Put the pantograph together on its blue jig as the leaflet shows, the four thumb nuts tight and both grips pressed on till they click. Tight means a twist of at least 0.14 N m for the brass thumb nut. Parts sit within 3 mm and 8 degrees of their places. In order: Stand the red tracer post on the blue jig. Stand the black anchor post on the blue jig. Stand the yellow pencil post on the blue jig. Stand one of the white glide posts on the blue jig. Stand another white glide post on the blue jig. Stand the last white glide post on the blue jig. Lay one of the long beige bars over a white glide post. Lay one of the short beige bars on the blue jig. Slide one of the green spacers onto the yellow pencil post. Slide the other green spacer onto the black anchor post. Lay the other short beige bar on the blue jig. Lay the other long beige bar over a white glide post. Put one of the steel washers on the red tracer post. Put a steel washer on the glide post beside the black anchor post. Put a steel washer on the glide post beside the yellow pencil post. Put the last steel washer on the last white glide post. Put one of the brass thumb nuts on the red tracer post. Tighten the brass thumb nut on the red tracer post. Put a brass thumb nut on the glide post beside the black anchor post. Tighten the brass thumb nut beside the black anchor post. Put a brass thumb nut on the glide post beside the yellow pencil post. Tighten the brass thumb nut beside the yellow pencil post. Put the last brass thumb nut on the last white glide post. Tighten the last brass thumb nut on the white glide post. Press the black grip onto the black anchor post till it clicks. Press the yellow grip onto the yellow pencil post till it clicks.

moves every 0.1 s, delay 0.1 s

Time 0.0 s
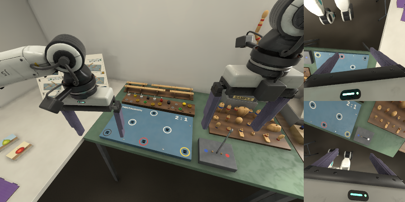C540 R554573306500600500600500495128e616533273 L458591313500600500400500505128e389535286 E503540

hold
B504500506
B513500521
B523501538
R498501503 L499501502 B531502551
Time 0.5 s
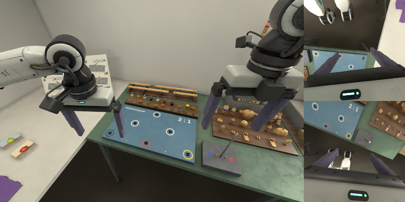C540 R551573311500600500600500498128e614534281 L454591315500600500400500502128e386535286 E503540

L498501501 B535502556
B532501552
B524501539
R501499498 B512500521
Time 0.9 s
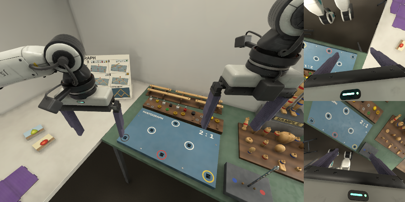C540 R554572310500600500600500497128e617532274 L457590315500600500400500503128e390534285 E503540

L501499498 B504500502
R502499498 L502499498 B504500486
B510500473
R501501501 L501501502 B517499462
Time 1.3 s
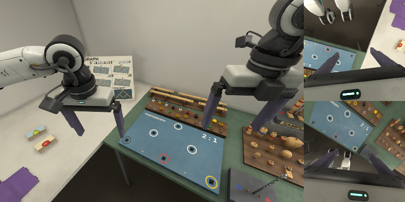C541 R556572305500600500600500493128e617532271 L460590314500600500400500507128e390534288 E503540

L501500502 B522499452
B526499443
B530499435
B532498430
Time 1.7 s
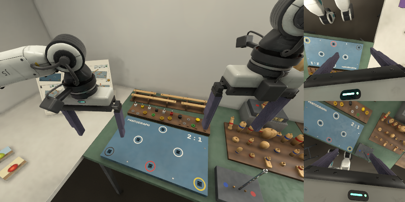C540 R558572306500600500600500491128e617532272 L462590316500600500400500508128e390534287 E503540

R501501500 L501501501 B533498427
B533497425
B533497426
B531498430
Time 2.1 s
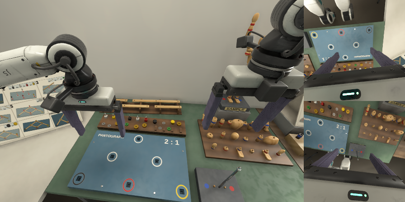C540 R558569307500600500600500493128e617529275 L462587317500600500400500507128e390531286 E503540

B529499436
B525499444
B521499453
R500500500 B516499463
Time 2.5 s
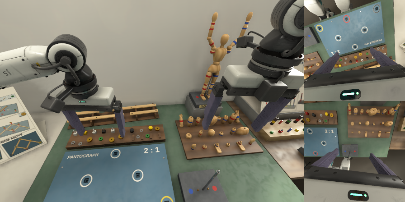C541 R556572305500600500600500494128e616532272 L459591314500600500400500506128e389534284 E503540

L499499499 B511499474
R499499500 B506500487
R498499500
hold
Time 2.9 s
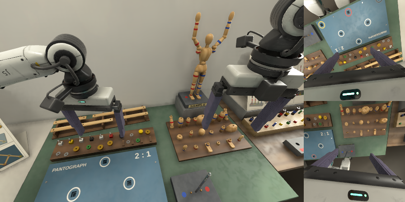C540 R554573313500600500600500497128e616533281 L457591319500600500400500503128e389535290 E503540

L499500500
hold
hold
hold
E503502
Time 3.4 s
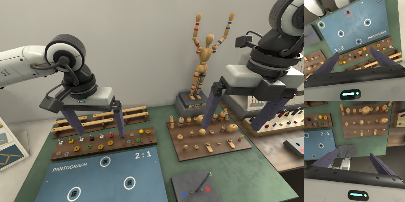C540 R554573313500600500600500497128e616533281 L457591319500600500400500503128e389535290 E503540

E519513
E541529
E554538
E547533
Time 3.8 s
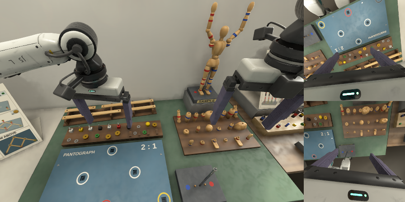C544 R559571304500600500599500487128e618531267 L463589319500600500401500513128e393533297 E509544

hold
hold
hold
hold
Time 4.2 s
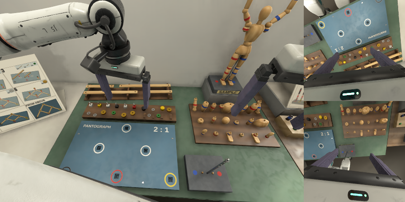C550 R570568291500600500596500472128e623528245 L478586320500600500404500528128e405530309 E516550

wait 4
L500500500500498500500
L500501501500495500500
L500501502501493500500
L500501502501490500500e499504500
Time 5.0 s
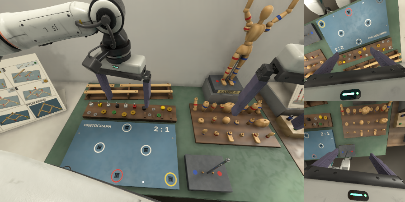C551 R572569293500600500596500473128e625529248 L480588322500600500403500523128e406531310 E516550

L501502502501487499500
L501503503500484499500e499506500
L500503503500481499500e501508501
L500503504501478500500
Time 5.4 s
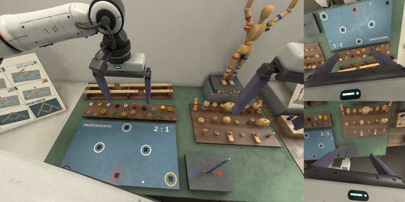C551 R572569293500600500596500473128e625529248 L480588323501600501400501504128e406533310 E516550

L500503504501476499500e502508500
L500504505501474499500e500511500
L500504506501472499500e500511500
L500504506502470498500e499510499
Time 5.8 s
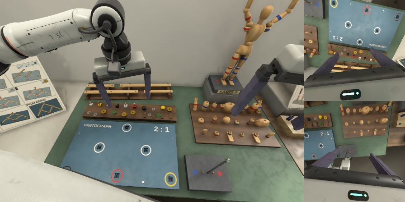C551 R572570294500600500596500473128e625530248 L480590325501600503405502468128e406537311 E516550

L499505505502468498500e500512499
L499505506501466498500e499512499
L499505507501465497500e501512499
L499505507501464497500e501510499
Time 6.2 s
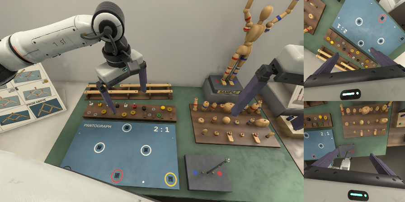C550 R571569291500600500596500472128e623529244 L479591326502600506431505428128e405541309 E516550

L498505506501463497500e499512498
L498505506501463497500e499512498
L497506506500463497500e500511498
L497506507500463497500e500511498
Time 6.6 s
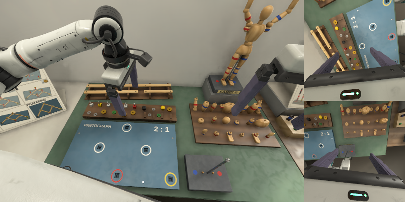C550 R571568291500600500596500472128e623529244 L478593329503600508481509402128e405546309 E516550

L496505506501463496500e500512497
L496505506501463496500e497512496
L496506506501465497500e499510497
L495506505500466497500e500510497
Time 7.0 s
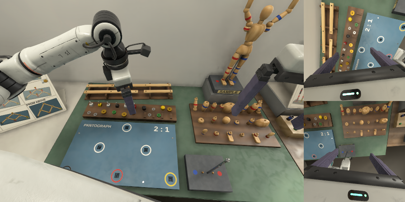C551 R572569293500600500596500473128e625529248 L477597334503599511545508411128e406553308 E516550

L495505505500467497500e499510497
L495505505501469497500e499509497
L496505504501471497500e499509497
L496504503500474497500e499508497
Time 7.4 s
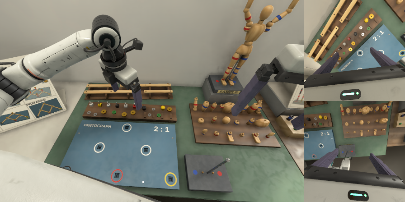C551 R572569293500600500596500473128e625529248 L475599336502599512579506439128e406557307 E516550

L496504503500476497500e499507497
L495504503501479498500e499506497
L496504503501482498500e499506497
L497503502500484498500
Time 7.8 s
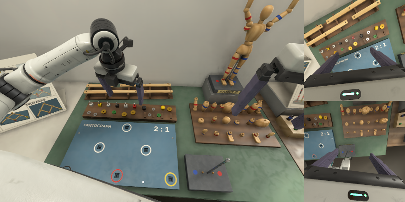C551 R572569293500600500596500473128e625529248 L473601337501599513596502473128e405560306 E516550

L497502502500487499500
L498501501500491500500
L499501500500495500500
L500501500500498499500
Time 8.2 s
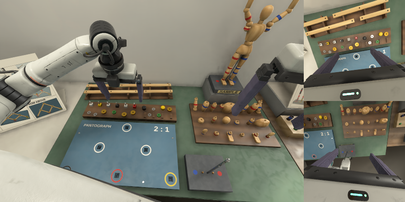C551 R572569293500600500596500473128e625529248 L472602338501599514600500493128e405561305 E516550

hold
L500500500500500500500
hold
hold
R506500491e506495488 L500496503502503500460
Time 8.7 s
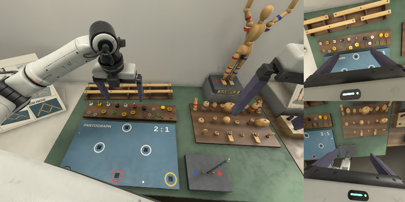C551 R572569293500600500596500473128e625529248 L472602338501599514600500495128e405561305 E516550

R514500481e512491475 L502494507505506500460e496492501
R521499471e517489461 L504495513507508499460e493490500
R526500463e518495452 L505500518509510499500e492493498
R528500459 L505507520510512498460e491500494
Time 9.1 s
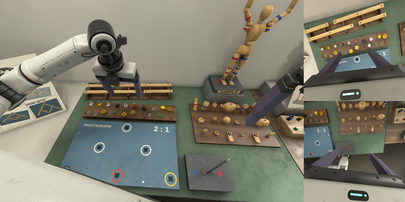C551 R579569284500600500596500473128e630526237 L473600342503598522599500485096e404559305 E516550

R529500459 L506512519511514497460
R529500459 L505515517511514496460
R528500460 L505518513511513496460e484509485
R523500468 L505520510511513495460e483511482
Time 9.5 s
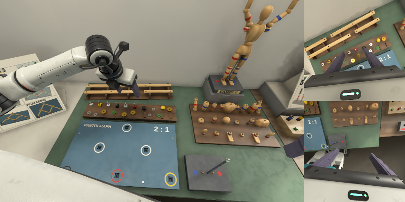C550 R590569263500600501596501472128e633528210 L474605348514593535593500464069e397559300 E516550

R516500477 L505520508510514495469
R509500489 L504520507510514494500
R503500497 L503520505510513494500
L502518502508512494500
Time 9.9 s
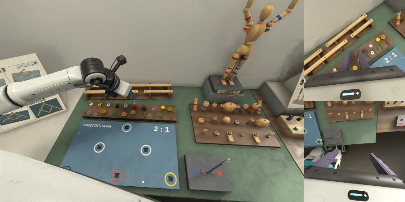C551 R598569258500600501596500473128e635532199 L477615354529585545584500446027e391563293 E516550

R500500500 L502515500506510495500
L501513500504506497500
L501513500
L500509500
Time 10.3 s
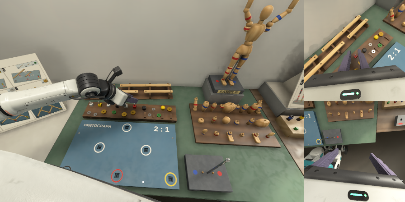C551 R598569257500600500596500473128e635532199 L478622354539579547577500436027e386564287 E516550

hold
L500501500
hold
hold
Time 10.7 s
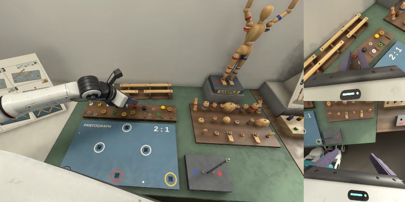C551 R598569257500600500596500473128e635532199 L478623354539579547577500436027e386564287 E516550

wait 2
L501511501
L501521501
L501517500
L500507500
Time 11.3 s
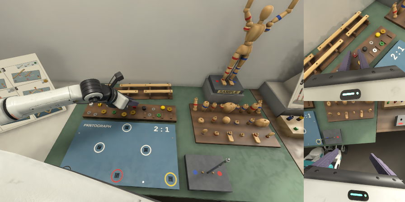C551 R598569258500600500596500473128e635532199 L478628354539579547577500436027e387567286 E516550

hold
hold
L500500500500500500473
hold
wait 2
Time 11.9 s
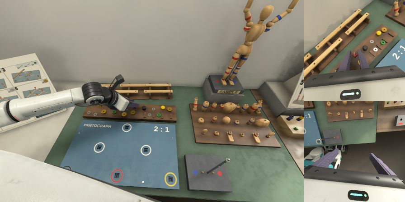C551 R598569257500600500596500473128e635532199 L478630354539579547577500436027e387567286 E516550

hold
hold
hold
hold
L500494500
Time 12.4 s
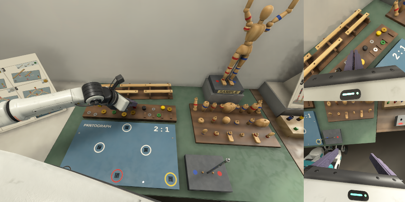C551 R598569257500600500596500473128e635532199 L478630354539579547577500436004e387567286 E516550

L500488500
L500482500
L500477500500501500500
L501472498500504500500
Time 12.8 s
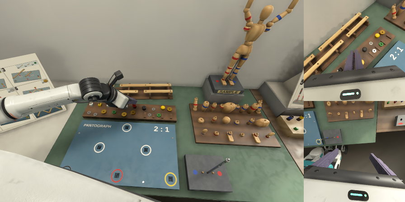C551 R598569257500600500596500473128e635532199 L478624354539579547577500436006e386566286 E516550

L501470494500507500500
L500472485500512500500
L499477475500517500500
L498483468500518499500
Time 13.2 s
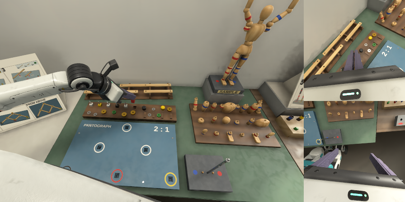C551 R598569257500600500596500473128e635531199 L478611349545579541567501426004e383559286 E516550

L498487466500518499500
L497490464499518500500
L497493463499519500500
L497495463500519500500
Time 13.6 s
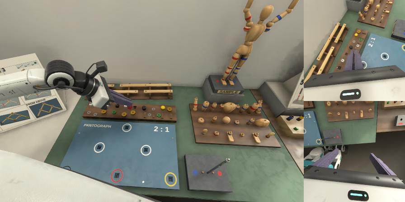C551 R598569257500600500596500473128e635532199 L477606334555579527544500410004e376550279 E516550

L497497463500518500500
L496498462499518500500
L496499462499519500500
L496501462499519500500
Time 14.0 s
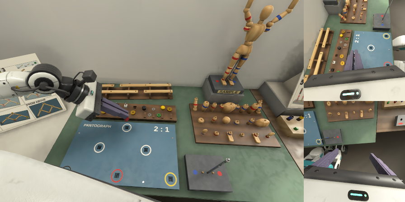C551 R598569257500600500596500473128e635532199 L476604317561579511517500402004e371543272 E516550

L496502463500518500500
L495503462500518500500
L495504462499519500500
L495506463499519500500
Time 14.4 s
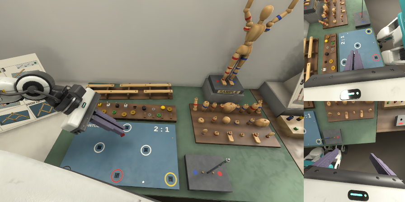C551 R598569257500600500596500473128e635532199 L474605300561579494489500401004e369538268 E516550

L495508463500518500500
L494509463500518500500
L494512465500518501500
L494516467500518501500
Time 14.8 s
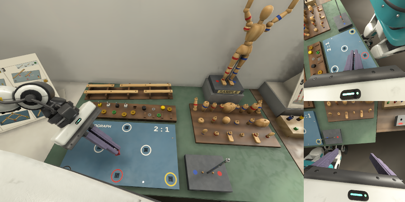C551 R598569257500600500596500473128e635532199 L472609284557579477462500407004e368536266 E516550

L494519471500518500500
L496521478499516500500
L497522487500513501500
L498519494500508501500
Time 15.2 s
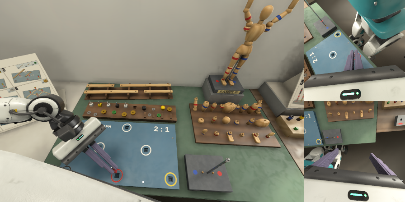C551 R598569258500600500596500473128e635532199 L470618273550578463440500420004e370542269 E516550

L499514498
L500508500
L500504501500500500500
hold
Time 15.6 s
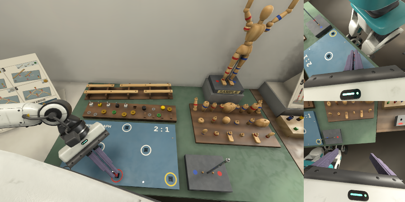C551 R598569257500600500596500473128e635532199 L469623272547579460436500423004e371547271 E516550

L500500500
hold
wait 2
L500502500
L500505500
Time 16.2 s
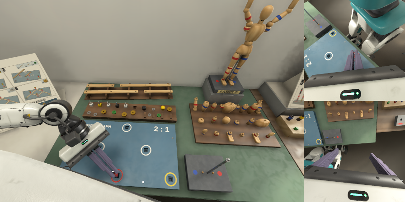C551 R598569257500600500596500473128e635532199 L469623272547579460436500423004e371547271 E516550

L500509500
L500511500
L500509500
L500508500e501500503
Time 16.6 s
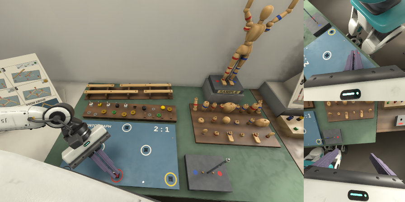C551 R598569257500600500596500473128e635531199 L469627272547579460436500423004e372549272 E516550

L500507500
L500506501
L500504500
L500501500501500500500
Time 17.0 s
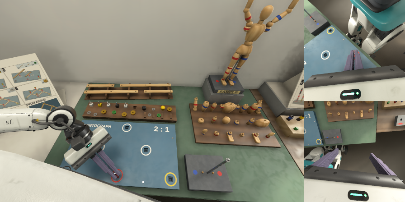C551 R598569257500600500596500473128e635532199 L470630271547579460436499423004e372550273 E516550

hold
hold
L500501501500500500523
hold
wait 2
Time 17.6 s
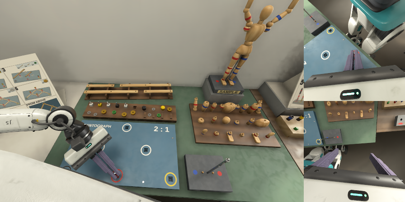C551 R598569257500600500596500473128e635532199 L470630271547579460436500423004e372550273 E516550

hold
hold
L500494499
L500485499
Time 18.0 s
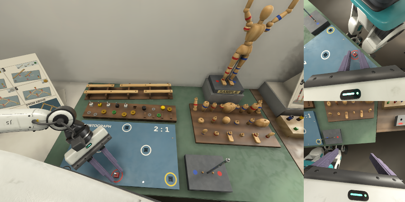C551 R598569257500600500596500473128e635531199 L470630272547579461436500423027e372550273 E516550

L499477506500498501500
L497472517501497502500
L495474530502495502500
L494481542503494503500
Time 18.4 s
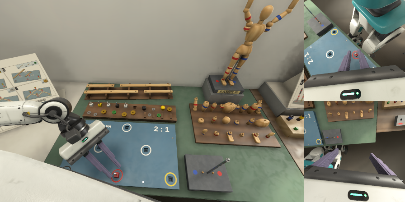C551 R598569257500600500596500473128e635531199 L468619277547580463439500421027e371544271 E516550

L493487549503493504500
L493492551502493504500
L493495552502492504500
L492497553503492504500
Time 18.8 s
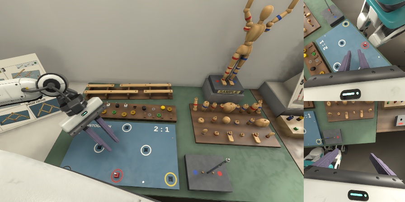C551 R598569257500600500596500473128e635532199 L466614295546584471446500416027e372546275 E516550

L492499553503493504500
L492500553503493504500
L492502553503493505500
L492503552503492505500
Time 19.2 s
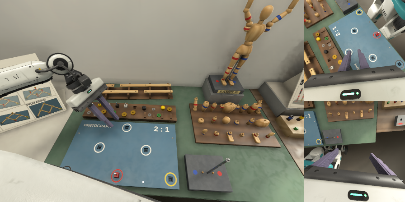C551 R598569258500600500596500473128e635532199 L462614319544587478456500410027e378551282 E516550

L491505552502492505500
L491508552502493505500
L492511548503493505500
L494515539503494504500e517503516
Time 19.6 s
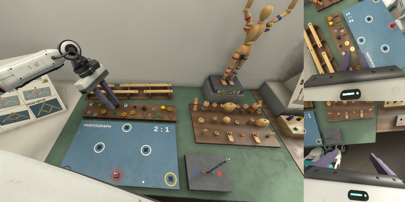C551 R598569257500600500596500473128e635531199 L458616342540591485466499406027e387556292 E516550

L496517526502496503500
L498517512
L499513503501499501500
L499507500
